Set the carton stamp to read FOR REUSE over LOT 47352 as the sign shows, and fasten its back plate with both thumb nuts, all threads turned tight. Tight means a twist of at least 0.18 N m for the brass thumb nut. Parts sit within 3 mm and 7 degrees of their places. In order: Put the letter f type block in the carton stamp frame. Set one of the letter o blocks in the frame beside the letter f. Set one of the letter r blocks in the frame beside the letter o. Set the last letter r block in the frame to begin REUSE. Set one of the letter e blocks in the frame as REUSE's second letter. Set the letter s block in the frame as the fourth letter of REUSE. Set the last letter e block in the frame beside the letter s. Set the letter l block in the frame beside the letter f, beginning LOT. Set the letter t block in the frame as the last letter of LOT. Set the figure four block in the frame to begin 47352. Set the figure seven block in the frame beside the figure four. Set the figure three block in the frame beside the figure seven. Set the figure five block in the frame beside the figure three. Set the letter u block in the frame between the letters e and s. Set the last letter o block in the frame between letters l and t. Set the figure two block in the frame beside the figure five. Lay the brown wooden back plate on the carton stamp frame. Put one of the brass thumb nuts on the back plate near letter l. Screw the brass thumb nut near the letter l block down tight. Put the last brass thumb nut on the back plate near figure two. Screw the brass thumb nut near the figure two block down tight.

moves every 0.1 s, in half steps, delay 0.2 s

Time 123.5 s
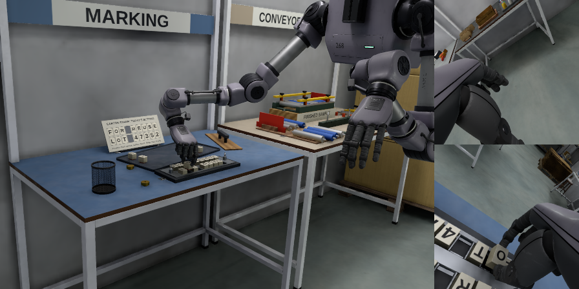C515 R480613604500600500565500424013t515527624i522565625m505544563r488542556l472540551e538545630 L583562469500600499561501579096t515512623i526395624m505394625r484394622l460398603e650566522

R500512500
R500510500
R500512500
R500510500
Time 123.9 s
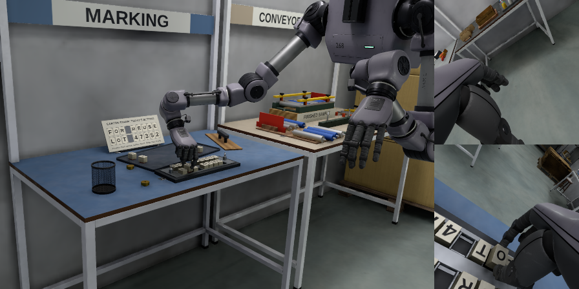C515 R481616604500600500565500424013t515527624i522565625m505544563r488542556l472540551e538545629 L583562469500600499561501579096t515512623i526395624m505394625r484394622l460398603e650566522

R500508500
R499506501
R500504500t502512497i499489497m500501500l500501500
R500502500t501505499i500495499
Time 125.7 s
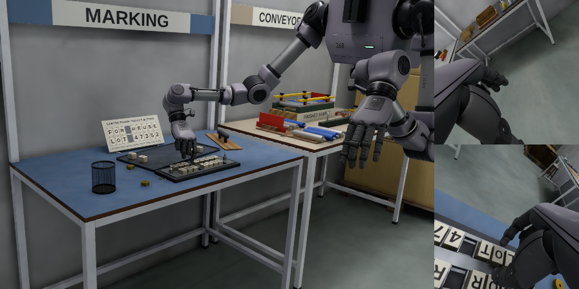C515 R479609612499600501547501412020t515522624i523571625m505543572r489540564l473537558e543548643 L583561468500600500561501579096t515512623i526395624m505394625r484394622l460398603e650566522

R493498607499598501500m500500501
R495500603499598501500
R494500599499598501500
R492500595499596501500
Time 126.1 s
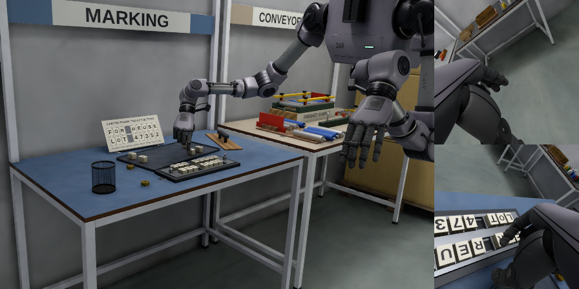C515 R478608635500600502482501402021t515522624i523571625m505544574r489540566l473537559e557544674 L583562469499600500561501579096t515512623i526395624m505394625r484394622l460398603e650566522

R492500595500596503500
R492500597500596503500
R494500599500594503500
R493500604500594503500
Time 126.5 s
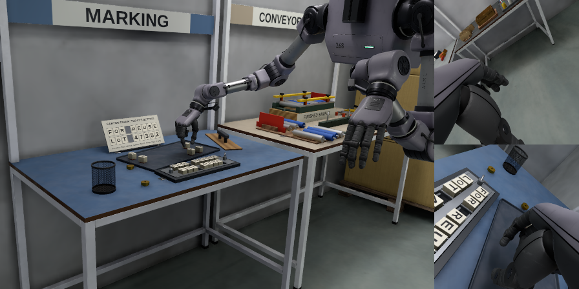C515 R477608656501600501423502437021t515522624i523571625m505544574r489540566l473537559e569535692 L583562469499600500561501579096t515512623i526395624m505394625r484394622l460398603e650566522

R490502613500596503500
R490506613503588503500
R492514612503578503500
R494526585501556501500
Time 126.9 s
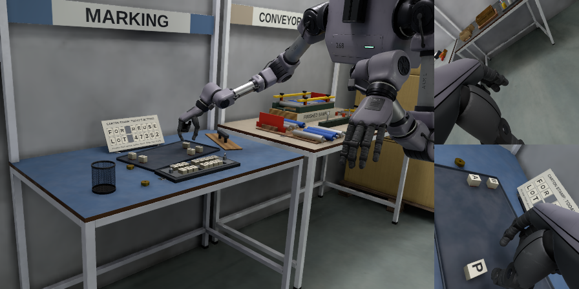C515 R475607677501600499400501499021t515522624i523571625m505544574r489540566l473537559e575532697 L583562469500600500561501579096t515512623i526395624m505394625r484394622l460398603e650566522

R497536552503536500500
R498528521503518500500
R501514507
hold
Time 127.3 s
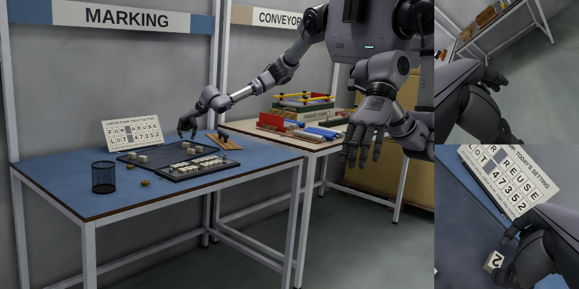C515 R474612694500600499409500541021t515522624i523571625m505544574r489540566l473537559e574536693 L583562469500600500561501579096t515512623i526395624m505394625r484394622l460398603e650566522

hold
R497508503
R494518503
R496522501
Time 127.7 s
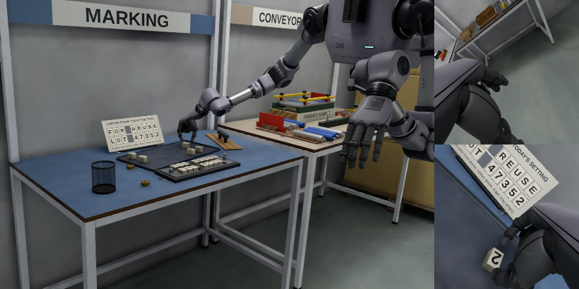C515 R474614695500600500410500543021t515522624i523571625m505544574r489540566l473537559e574537692 L583562469500600500561501579096t515512623i526395624m505394625r484394622l460398603e650566522

R500518500t500501500i500499500
R501512501t500504500i500496500
R499506501
R499504501t500504500i500496500
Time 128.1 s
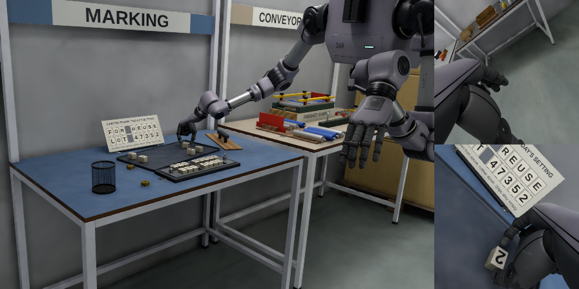C515 R473618696500600500410500544021t515522624i523571625m505544574r489540566l473537559e573540688 L583562469500600499561501579096t515512623i526395624m505394625r484394622l460398603e650566522

R500504500t500503500i500496500
Rt500501500i500498500
Rt500507499i499493498m500500498r500500498l500500499
Rt501512497i499488496m500500497r500500497l500500497
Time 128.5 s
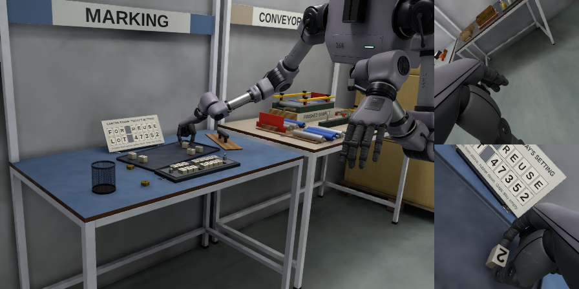C515 R473619696500600500410500543015t515525624i522567626m505544574r489540566l473537559e572541687 L583562469500600499561501579096t515512623i526395624m505394625r484394622l460398603e650566522

Rt501513497i499487496m500500497r500500497
R500496500t502514496i499487496m500500497r500500497l500500498
R500476500m500500497r500500497l500500498
R500454497500496500500t503514497m500500497r500500497l500500498
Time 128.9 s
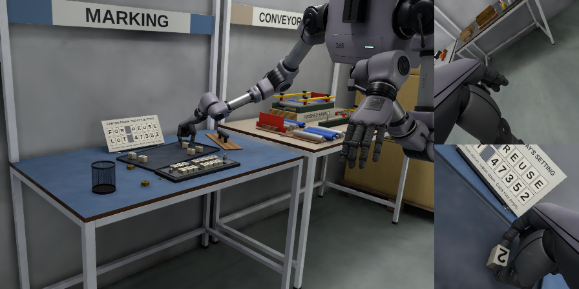C515 R473619696500600500410500543013t514527624i522565625m505544571r489540563l473537557e573541687 L583562469500600499561501579096t515512623i526395624m505394625r484394622l460398603e650566522

R509434481500472500500i499486496m500500497r500500497l500500498
R520426457500444500500
R531446428500422500500t504513497m500500497r500501498l500501498
R534474411499412499500
